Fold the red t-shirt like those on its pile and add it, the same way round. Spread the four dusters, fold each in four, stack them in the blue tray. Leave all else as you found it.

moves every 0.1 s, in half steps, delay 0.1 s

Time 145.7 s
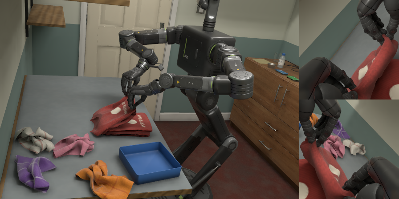C524 R495660619485597482435477428002t511538624i521554627m502555629r488547621l472549609e481615716 L504660584478597507592523469000t519455623i522441627m505457623r487453622l473451609e606603540

R531528511497498501500e503518495 L530528508501496503500
R531530511 L531528511499496502500
R531530511499498502500 L531528511499494502500
R531530511499496502500 L529530510501494503500
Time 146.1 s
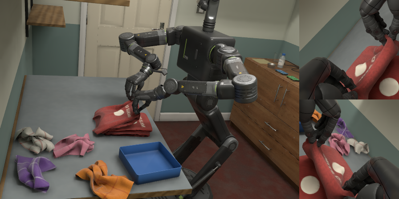C524 R502667621484597481436475427002t511538624i521554627m502555629r488547621l472549609e482620715 L511667586476597507593525472000t519455623i522441627m505457623r487453622l473451609e612607541

R529532510 L530532508502494501500
R529532510497498501500 L529532510502494501500
R526532511496498502500 L527530509499494502500
R524530510 L525530508501494503500
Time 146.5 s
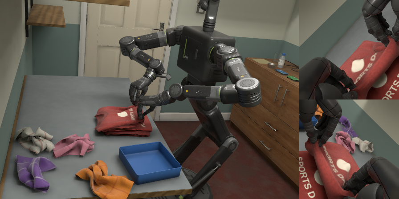C524 R507673622484597480438474426002t511538624i521554627m502555629r488547621l472549609e484625715 L516673587475597507593526476000t519455623i522441627m505457623r487453622l473451609e616610541

R523530509499496502500 L524530507501494503500
R523528509499496502500e508516498 L524528507501494503500
R521526508497496501500e508514498 L519524507499494502500
R517522507497498501500 L518522506499494502500
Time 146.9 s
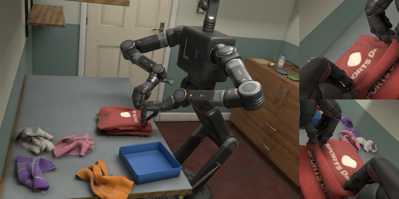C524 R512680624483596478440472425002t511538624i521554627m502555629r488547621l472549609e486630714 L521680588472596506594528480000t519455623i522441627m505457623r487453622l473451609e620614542

R514520508499498502500 L515522506499494502500
R510516506499498502500 L511516504
R507510504 L508508502500498500500
R505506503
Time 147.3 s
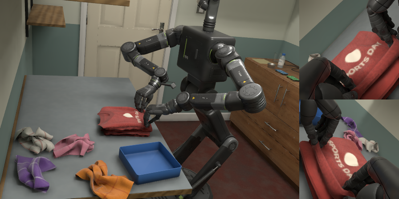C524 R515683624482596477441470425002t511538624i521554627m502555629r488547621l472549609e487633714 L523684589471596505594529483000t519455623i522441627m505457623r487453622l473451609e622616543

hold
L500502500500500500500
hold
hold
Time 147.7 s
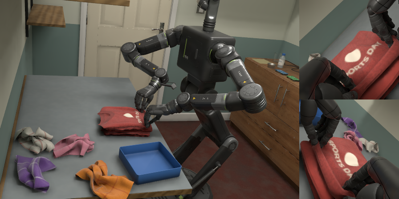C524 R515684624481595476441470425002t511538624i521554627m502555629r488547621l472549609e487633714 L524684589471595505594530484000t519455623i522441627m505457623r487453622l473451609e622617543

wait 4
R504500505 L502496501
R506496506502498497500 L504492500499498497500
R507492504 L506490501
R507490504 L508488502
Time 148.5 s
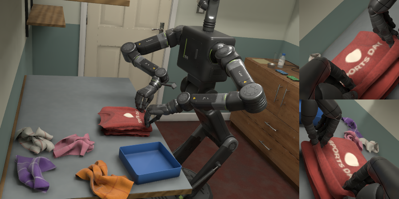C524 R516683624482596477441471424002t511538624i521554627m502555629r488547621l472549609e487633714 L524683589471596505594529484000t519455623i522441627m505457623r487453622l473451609e623616543

R509492505 L510490503
R511496504 L510494503
R513500505499500502500 L511498504499498502500
R515500506497500501500 L514500504501496503500
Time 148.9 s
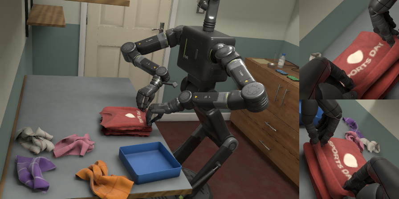C524 R517682625483596477441471424002t511538624i521554627m502555629r488547621l472549609e487633714 L526682589472596505594529484000t519455623i522441627m505457623r487453622l473451609e624615543

R513502505497500501500 L514502504501496503500
R511504504 L510502503499496502500
L505502503
hold
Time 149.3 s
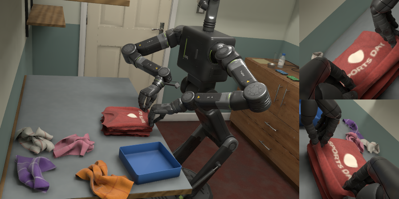C524 R520683625482595476442470425002t511538624i521554627m502555629r488547621l472549609e489635713 L528683590470595504594530487000t519455623i522441627m505457623r487453622l473451609e627615544

hold
hold
hold
R501496505t508535482i497476489m503484491r499503501l499502500 L502496501501500498500t501472484i498525489m500503498r500498500l499498500
R503494506503500499500t506516493i499492496m502498496r499512501l498508501e496492495 L504494500500500496500t499491495i499510495m499490502r500489501l498491501
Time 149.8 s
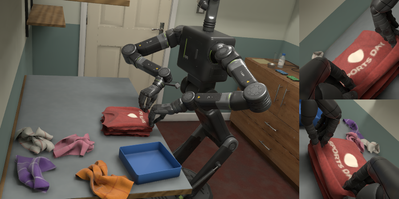C524 R520683625482595476441470425002t511538624i521554627m502555629r488547621l472549609e489635713 L529683590470595504594530487000t519455623i522441627m505457623r487453622l473451609e627615544

R503494506504500498500t504493500i499511499m502510497r499521501l499519501e495490492 L507494500t497516501i500493498m499476503r498476502l498480501
R503494506504500498500t503483501i499516500m501517499r499525501l500521500 L507494500500500496500t497525502i501485499m500471504r499478500l499480500
R505494508504500498500t502480501i499519499m502515498r501515499l501515499 L506492501499500495500t496527502i500487498m501477501r501485499l501485499
R503492506504500498500i500511499m501510499l501508499 L503492502499500495500t498515501i500492500m501489500l502492499
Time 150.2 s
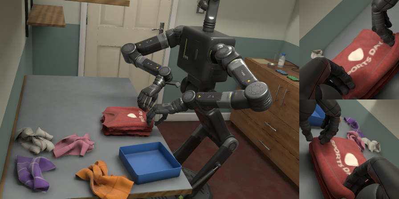C524 R521682627483596479441473424030t515525624i521570627m503570626r487572623l471570610e488634712 L530682589473596504595527487031t515475624i521429626m504430626r486429622l471430610e627614543

R503492506504500498500t500495500i500503499m501503499r501501499l501505499 L503494502500500496500t500504500m500497500r501498499l502495499
R501492505505500496500t500501500i500498499l501503500 L503492502500500496500
R501482503506500494500t500502500 L502480501498500492500i500501500l500499500
R499470502509500493500 L499470502498500487500t500499500
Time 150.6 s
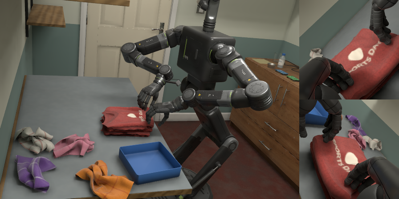C524 R522680627486597482440477423037t515521624i521573625m504573625r488573622l472575609e487632712 L531680589477597503596523487037t515479624i521427625m504427626r487427621l473425609e627612543

R500464500511500493500 L498464503499500486500e487480495
R496462500512500491500 L497464501499500486500e487480495
R484456500511504490500 L490456489499496486500
R471450502510508492500 L483450481499492486500
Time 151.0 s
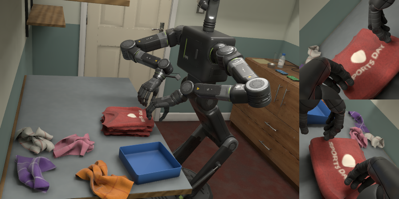C524 R521673627492599490438487422036t515521624i521572625m504573625r488573622l472575609e485627710 L531673588487599502598513488036t515479624i521428625m504427626r487427621l472425609e625608542

R463448504510510492500e485456502 L478446475498492487500
R460448504510510492500 L477448472498490487500
R456452504509512493500 L474452466499488490500
R454458503506514494500 L473458463498486492500
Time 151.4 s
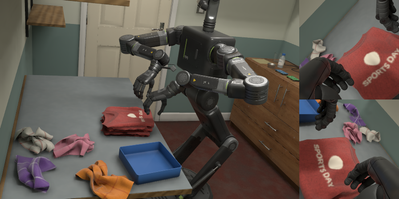C524 R513663628497600497432495426036t515521624i521572625m504573625r488573622l472575609e483618711 L526662582495600501600505495036t515479624i521428625m504427626r487427621l472425609e621606541

R451460504506514494500 L471460462500486493500
R453464505505514496500 L474464466500486493500
R470476503 L483474478
R489490503
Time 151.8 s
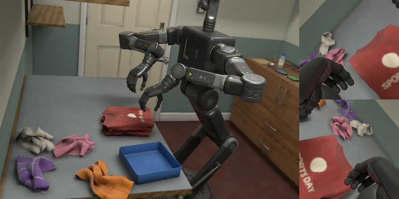C524 R504656629500600500426500433036t515521624i521572625m504573625r488573622l472575609e481614713 L521656575500600501600500504036t515479624i521428625m504427626r487427621l472425609e616605541

R499496502500500500500 L500496500
hold
hold
B503500500
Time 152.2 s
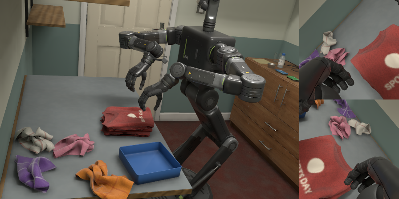C524 R504656629500600500426500433036t515521624i521572625m504573625r488573622l472575609e481614713 L521656575500600500600500504036t515479624i521428625m504427626r487427621l472425609e616604541

B514500500
R499500502 B528499500
B539498501
B547498501
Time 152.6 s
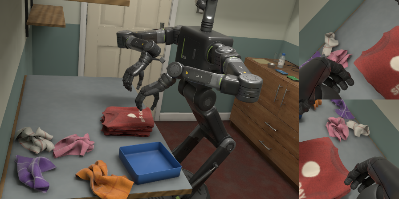C524 R496655625499600500426499433036t515521624i521572625m504573625r488573622l472575609e471614709 L513655571499600500600501504036t515479624i521428625m504427626r487427621l472425609e606605536

B550499501
B549499500
B541498500
B529499501
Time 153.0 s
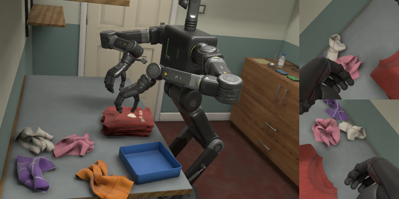C524 R475656615500600500426501433036t515521624i521572625m504573625r488573622l472575609e452614700 L492656562500600501600500504036t515479624i521428625m504427626r487427621l472425609e588604528

B514500501
hold
hold
hold
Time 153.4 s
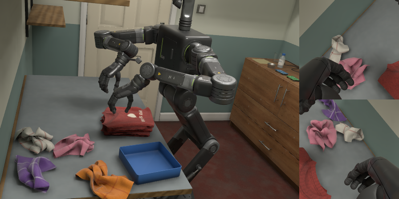C524 R473656614500600500426500432036t515521624i521572625m504573625r488573622l472575609e449614698 L490655561500600500600500504036t515479624i521428625m504427626r487427621l472425609e586604527

hold
hold
hold
hold
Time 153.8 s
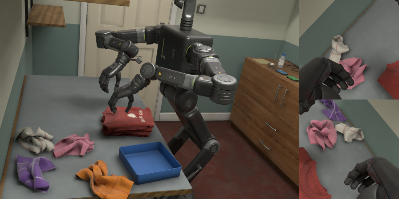C524 R472656614500600500426500433036t515521624i521572625m504573625r488573622l472575609e449614699 L489656561500600500600500504036t515479624i521428625m504427626r487427621l472425609e585605527

hold
hold
R501504503e503524499 L501504503e500514500
R499518502e509568496 L499518502e499540502
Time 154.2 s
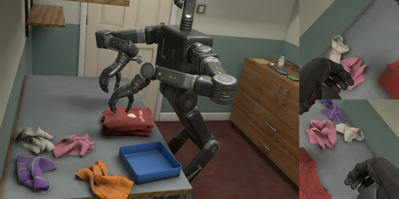C524 R472656614500600500426500432036t515521624i521572625m504573625r488573622l472575609e449614699 L490656561500600500600500504036t515479624i521428625m504427626r487427621l472425609e585604527

R499538502e515608495 L499536502e499568502
R501550503e518622492 L499550502e499580502
R501556503e521622492 L501556503e499580502
R501554503500500500500e522614490 L501554503e499576502
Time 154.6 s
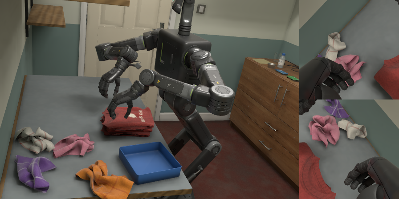C524 R472666614500600500426500432036t515521624i521572625m504573625r488573622l472575609e453639698 L489666561500600500600500504036t515479624i521428625m504427626r487427621l472425609e585620527

R501548503e522608487 L501546503e499572502
R499534502e520598482 L501534503e497568501
R501518503e520580477 Le497554501
R501502503e516546484
